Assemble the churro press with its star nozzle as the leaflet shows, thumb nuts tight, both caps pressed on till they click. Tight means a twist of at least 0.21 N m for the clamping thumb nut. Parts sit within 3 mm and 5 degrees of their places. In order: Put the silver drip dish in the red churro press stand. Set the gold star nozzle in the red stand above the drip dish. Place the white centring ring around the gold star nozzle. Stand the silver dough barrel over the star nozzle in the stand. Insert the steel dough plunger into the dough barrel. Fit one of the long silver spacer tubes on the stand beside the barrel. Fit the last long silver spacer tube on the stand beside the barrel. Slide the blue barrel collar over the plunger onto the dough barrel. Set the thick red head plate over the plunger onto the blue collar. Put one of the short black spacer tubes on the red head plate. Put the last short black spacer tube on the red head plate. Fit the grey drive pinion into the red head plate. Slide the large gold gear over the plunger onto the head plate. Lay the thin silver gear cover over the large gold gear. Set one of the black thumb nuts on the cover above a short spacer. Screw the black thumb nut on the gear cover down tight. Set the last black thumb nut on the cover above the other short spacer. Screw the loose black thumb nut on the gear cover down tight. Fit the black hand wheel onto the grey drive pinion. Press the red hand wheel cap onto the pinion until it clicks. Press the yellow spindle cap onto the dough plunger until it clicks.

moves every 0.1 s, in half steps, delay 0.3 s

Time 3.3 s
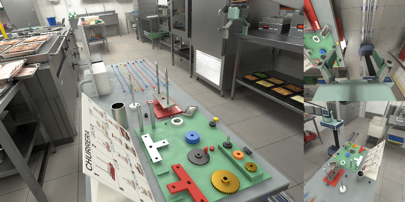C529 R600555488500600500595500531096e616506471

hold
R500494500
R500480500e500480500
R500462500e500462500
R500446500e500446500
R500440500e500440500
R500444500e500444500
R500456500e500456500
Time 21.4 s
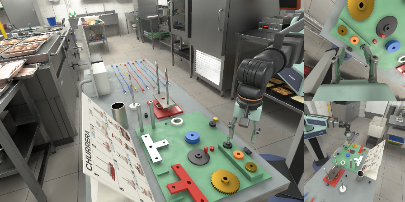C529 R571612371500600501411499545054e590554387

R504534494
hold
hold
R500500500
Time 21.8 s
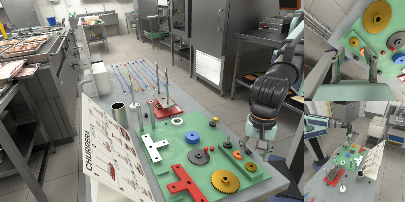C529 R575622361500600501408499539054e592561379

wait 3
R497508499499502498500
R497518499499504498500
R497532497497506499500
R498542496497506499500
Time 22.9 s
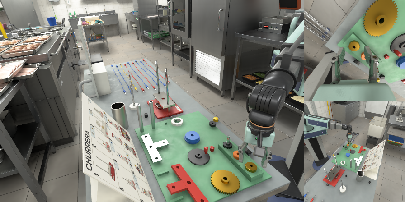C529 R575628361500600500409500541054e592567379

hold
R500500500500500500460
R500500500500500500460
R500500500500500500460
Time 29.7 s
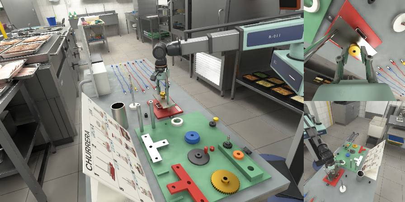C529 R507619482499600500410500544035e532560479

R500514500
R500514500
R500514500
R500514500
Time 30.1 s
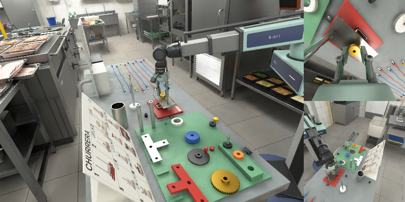C529 R507622482500600500410500544035e532562479

R500512500
R500510500
R500508500
hold
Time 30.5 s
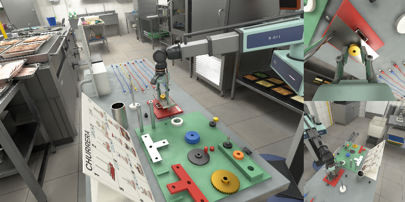C529 R507624482499600500410500544035e532564479

hold
hold
R500502500500500500511
hold
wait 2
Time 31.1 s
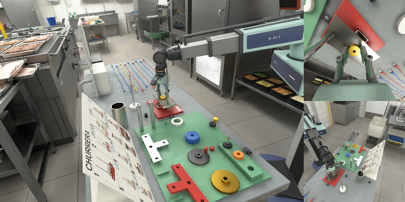C529 R507625482500600500410500544035e532565479

hold
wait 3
R500486500
R500468500
R500436500
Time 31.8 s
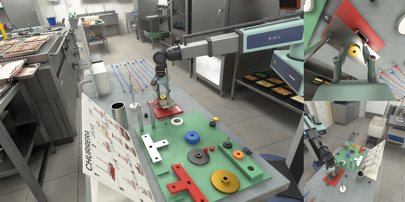C529 R507625482500600500410500544046e532565479

R502406499
R510380498
R524372496500502500531
R555388491500504500500
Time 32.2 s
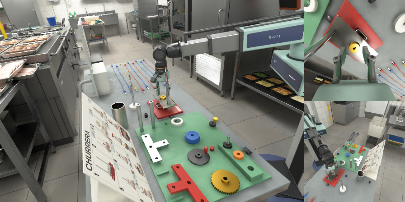C529 R507620482499600500410500544046e532562479

R585418485499508498500
R614466481499510498500
R629508476499510498500
R633542470500512500500
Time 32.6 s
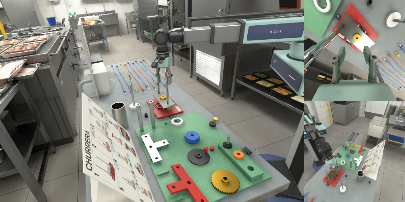C529 R512600482499600500411499545061e535545479

R625562461500512500500
R599576442500514500500
R564586422500516500500
R518586405499516498500
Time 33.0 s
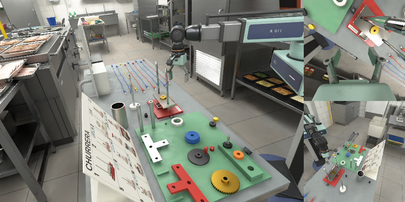C529 R531601478500600500414500551077e554544476

R474582396499516498500
R440572393499514498500
R421566395500512500500
R416560402500510500500
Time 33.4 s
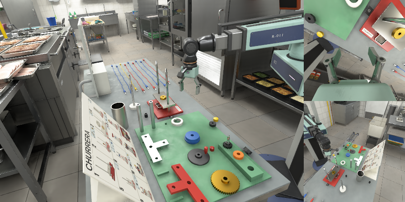C529 R541614465500600500418500558077e567554466

R421554410500508500500
R436542428500508500500
R455530447
R475516472
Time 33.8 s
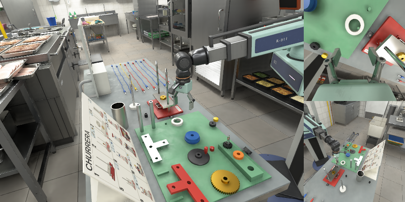C529 R529625449500600500422500563077e555563453

hold
hold
hold
R500500500
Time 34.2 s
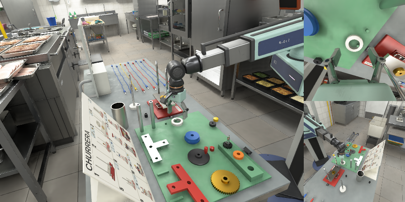C529 R522630441500600501424500565077e546569444

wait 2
R500508500
R500518500498500501500
R499534498
R499544498
R499544498
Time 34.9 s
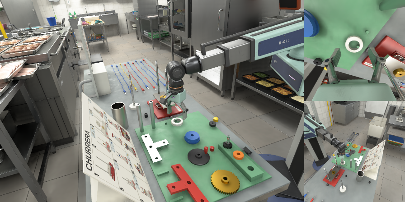C529 R522630441500600500424500565077e546569444

R502538499
hold
R500512500
R500504500
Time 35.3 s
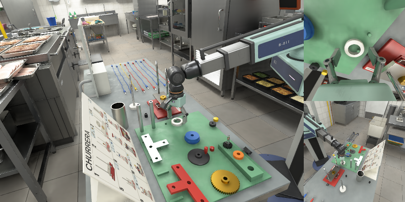C529 R521637440500600500424500565077e546574444

R500502500500500500460
R500500500500500500460
R500500500500500500460
hold
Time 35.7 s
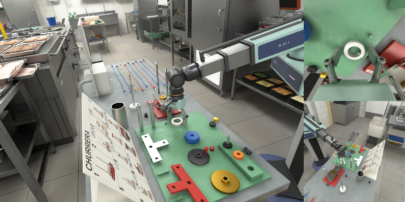C529 R521639440500600500424500565077e546576444

R500500500500500500460
R500500500500500500490
R500500500500500500490
R500500500500500500490
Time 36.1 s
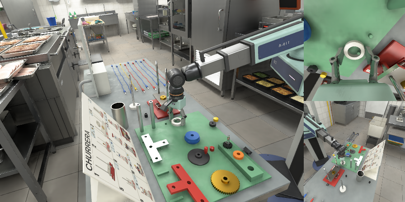C529 R522639440500600500424500565058e546576444

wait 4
R500488500
R504472505
R520452520
R538438542
R560430568
R578430588
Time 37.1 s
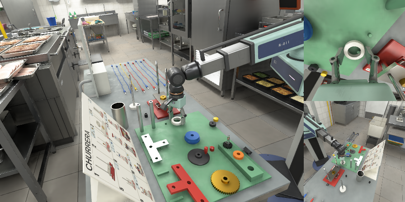C529 R522637441500600500424500565057e546575444

R587430600
R587430604
R569422608
R543414608
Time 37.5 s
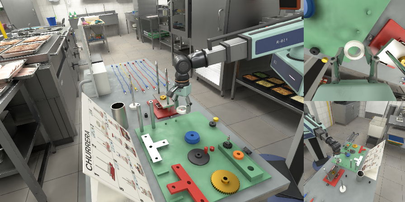C529 R531626451500600499424500565057e554566452

R495408598502502499500
R450408585
R408416564
R380426546
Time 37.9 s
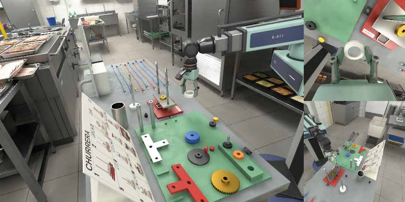C529 R542613468499600499424500565057e566556466

R367446534
R363472527
R381518521
R402562516500500500500
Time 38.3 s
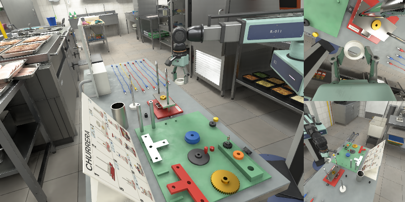C529 R528600478500600500425500566057e556545475

R439598509
R467612505
R487598501
R496572502
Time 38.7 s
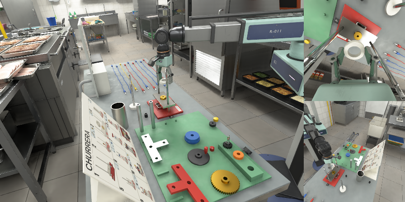C529 R510603482501600500425501566057e536544479

R498542501
hold
hold
hold
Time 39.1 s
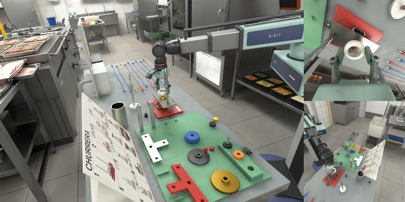C529 R507618483500600500425500566057e532558480

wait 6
R502504499
R502508499
R501512497
R499514498
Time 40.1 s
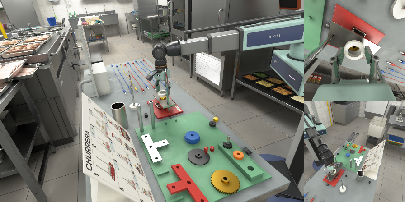C529 R507619483500600500425500566057e532560480

R499514498
R500514500
R500512500
R500512500
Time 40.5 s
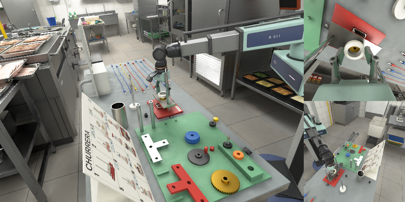C529 R507621482500600500425500566057e532561479

R500514500
R500514500
R500514500
R500512500
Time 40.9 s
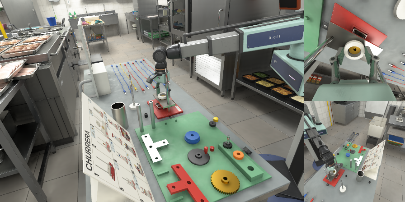C529 R507623482500600500425500566057e532563479

R500510500
R500508500
hold
hold
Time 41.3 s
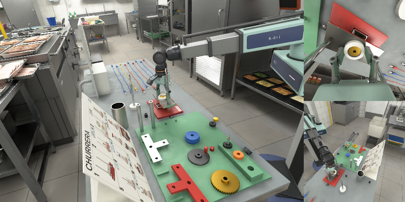C529 R507625482500600500425500566057e532565479

R500502500500500500511
hold
hold
hold
hold
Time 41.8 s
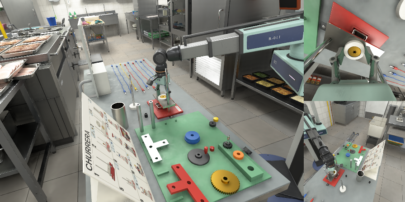C529 R507626482500600500425500566057e532566479

hold
R500486500
R500470500
R500438500
R500408500
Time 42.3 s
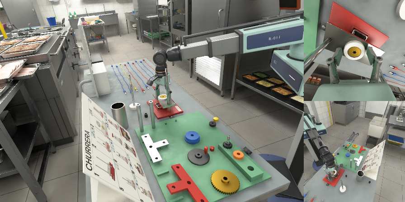C529 R507626482500600500425500566069e532566479

R500380500
R500362500
R500354500
R500352500
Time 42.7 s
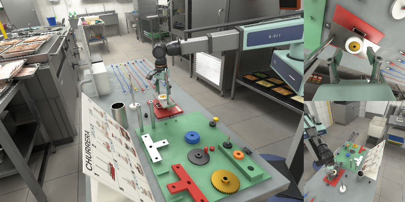C529 R507616482500600500425500566069e532559479

R499350498
R496352495500500500515
R481364486
R465384474
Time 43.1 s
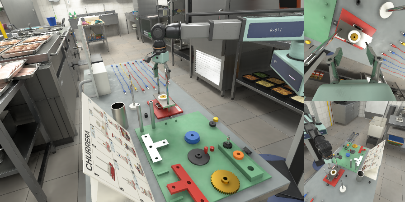C529 R507593482500600500425500566069e532540479

R437428455
R415474439
R401522428
R395554424
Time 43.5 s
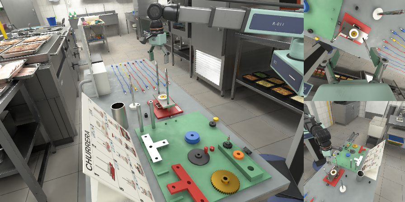C529 R504572480499600500425500566084e530521478

R397570423
R397576423
R397580425
R397580423
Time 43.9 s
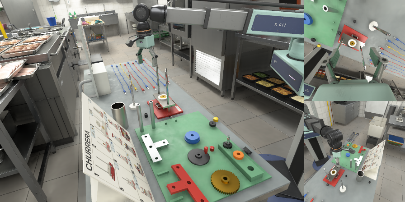C529 R489575469500600500425500566084e515520469

R397580425
R397578425500498500500
R402574429
R410570434
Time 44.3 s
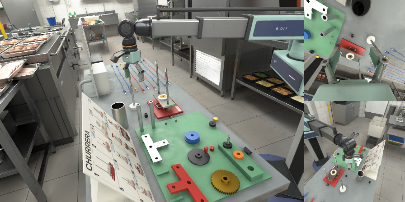C529 R472587457500600500425500566084e499531459

R429554448
R451538462
R473520479
hold
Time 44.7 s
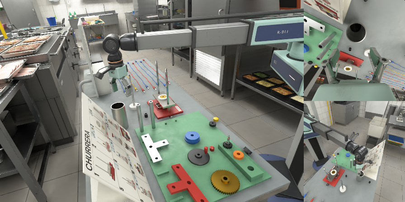C529 R457599446500600500424500565084e483541449

hold
hold
hold
hold
